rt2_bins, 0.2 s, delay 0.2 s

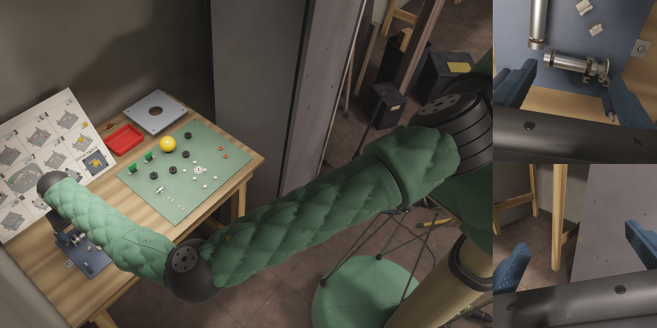R 243 -120 693, 80 58 -14, 59 -73 34, 110. L 736 810 919, 0 0 -100, -8 100 0, 84. Base. Camera -17 894 1983, 44 -45 -78, -70 -72 3

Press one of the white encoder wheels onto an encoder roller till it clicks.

0 128 128 128 128 128 128 0 128 128 118 128 128 128 63 128 128 128
